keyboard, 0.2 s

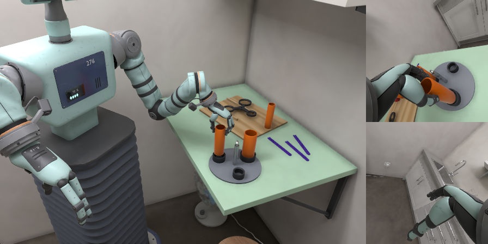R -201 363 324, 0 100 0, 84 0 -55, 81, tips 13 -10 103, 18 89 104, 3 90 105. L 133 580 850, -1 100 -1, -98 -1 22, 31, tips 13 -15 104, 20 -59 106, 5 -58 106. Base. Camera 721, -1 54 84, 100 1 0

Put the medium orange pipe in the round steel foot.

L> d1 f4 k1 x14
